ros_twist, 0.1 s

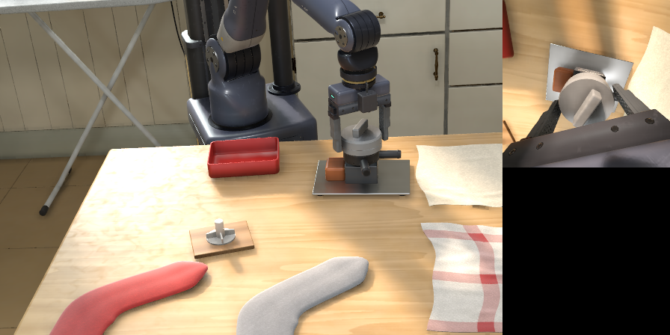R 558 136 92, -1 0 -100, -9 100 0, 91. Camera 1957 -383 840, -86 18 -47, 25 96 -9

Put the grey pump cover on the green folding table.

twist: {linear: {x: 0.000, y: 0.002, z: 0.003}, angular: {x: 0.01, y: 0.00, z: -2.05}}
gripper: {position: 0.091}
